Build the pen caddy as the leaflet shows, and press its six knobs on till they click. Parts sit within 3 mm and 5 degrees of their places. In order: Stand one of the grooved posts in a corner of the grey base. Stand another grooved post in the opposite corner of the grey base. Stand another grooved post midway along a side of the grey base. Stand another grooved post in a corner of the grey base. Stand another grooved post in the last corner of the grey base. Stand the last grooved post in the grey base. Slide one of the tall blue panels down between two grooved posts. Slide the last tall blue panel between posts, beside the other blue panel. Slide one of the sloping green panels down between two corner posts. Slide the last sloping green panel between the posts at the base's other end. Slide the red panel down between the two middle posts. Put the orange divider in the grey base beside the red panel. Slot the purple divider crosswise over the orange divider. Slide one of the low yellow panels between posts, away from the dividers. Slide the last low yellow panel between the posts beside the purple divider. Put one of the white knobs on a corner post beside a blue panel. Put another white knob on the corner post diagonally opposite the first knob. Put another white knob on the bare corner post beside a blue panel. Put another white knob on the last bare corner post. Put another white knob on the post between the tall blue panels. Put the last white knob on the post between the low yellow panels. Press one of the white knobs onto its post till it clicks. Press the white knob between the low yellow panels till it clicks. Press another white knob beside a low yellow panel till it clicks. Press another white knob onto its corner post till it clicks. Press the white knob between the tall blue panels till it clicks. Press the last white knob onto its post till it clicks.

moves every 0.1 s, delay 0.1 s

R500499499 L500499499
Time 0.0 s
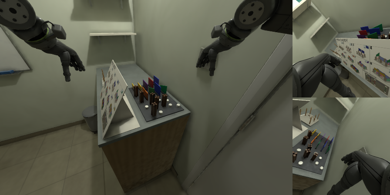C535 R562535350500600500495500600081t513490603i518589604m503590605r489590602l476588586e605507265 L436535338500600500505500400081t513510603i518411604m503410605r489410602l476412586e400502249 E497535

B499503498
B498510494
L499500498 B497521489
B495531483
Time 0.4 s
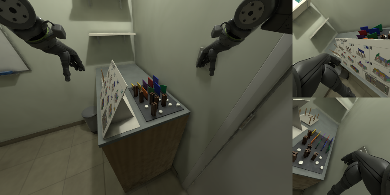C535 R562535350500600500495500600081t513490603i518589604m503590605r489590602l476588586e604507265 L436535338500600500505500400081t513510603i518411604m503410605r489410602l476412586e400502249 E497535

B493541478
B492549474
B491556470
B491562466
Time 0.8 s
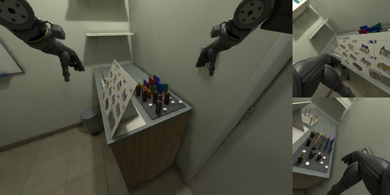C535 R562535350500600500495500600081t513490603i518589604m503590605r489590602l476588586e606507267 L436535338500600500505500400081t513510603i518411604m503410605r489410602l476412586e402502249 E497535

B490566464
B490568463
B490568463
B491567464
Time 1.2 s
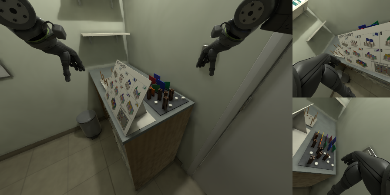C535 R562535350500600500495500600081t513490603i518589604m503590605r489590602l476588586e607507268 L436535338500600500505500400081t513510603i518411604m503410605r489410602l476412586e403502249 E497535

R500500499 B491564465
B491559467
B491553471
B492546475
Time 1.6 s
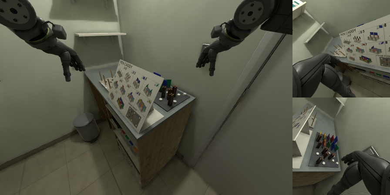C535 R562535350500600500495500600081t513490603i518589604m503590605r489590602l476588586e607507267 L436535338500600500505500400081t513510603i518411604m503410605r489410602l476412586e404502249 E497535

B494538479
B496528485
B497517491
B499508496
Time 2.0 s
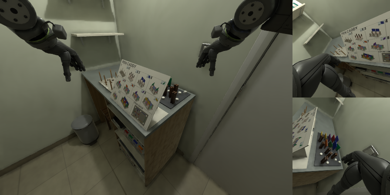C535 R563535350500600500495500600081t513490603i518589604m503590605r489590602l476588586e607508266 L436535338500600500505500400081t513510603i518411604m503410605r489410602l476412586e403502250 E497535

B501506495
B505512488
B509522479
B512532471
